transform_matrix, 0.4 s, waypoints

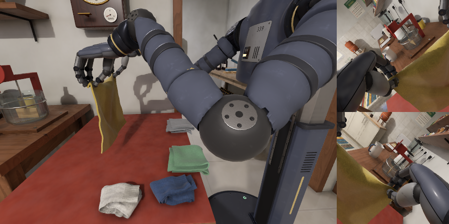R 635 -120 1088, 39 8 -92, 89 21 40, 1, tips 17 43 122, 22 60 126, 4 59 126, -12 53 122, -28 55 109. L 633 78 1087, 38 -8 -92, -90 21 -39, 2, tips 17 -43 121, 21 -59 125, 4 -60 125, -12 -54 121, -28 -56 110. Base. Camera 417 548 1161, -1 -94 -35, -100 2 -3
right matrix: -0.227 0.891 0.394 0.635 0.974 0.212 0.083 -0.120 -0.009 0.402 -0.916 1.088; gripper: 0.001; thumb: 0.017 0.043 0.122; index: 0.022 0.060 0.126; middle: 0.004 0.059 0.126; ring: -0.012 0.053 0.122; little: -0.028 0.055 0.109
left matrix: -0.223 -0.897 0.381 0.633 -0.975 0.207 -0.083 0.078 -0.004 -0.390 -0.921 1.087; gripper: 0.002; thumb: 0.017 -0.043 0.121; index: 0.021 -0.059 0.125; middle: 0.004 -0.060 0.125; ring: -0.012 -0.054 0.121; little: -0.028 -0.056 0.110
base: 0.000 0.000 0.000

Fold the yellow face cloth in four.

right matrix: -0.227 0.891 0.394 0.639 0.974 0.210 0.087 -0.118 -0.005 0.404 -0.915 1.085; gripper: 0.000; thumb: 0.017 0.057 0.116; index: 0.021 0.047 0.121; middle: 0.004 0.052 0.122
left matrix: -0.223 -0.894 0.389 0.639 -0.975 0.206 -0.084 0.078 -0.005 -0.398 -0.917 1.084; gripper: 0.000; thumb: 0.017 -0.054 0.116; index: 0.021 -0.048 0.121; middle: 0.004 -0.055 0.123; ring: -0.012 -0.055 0.121
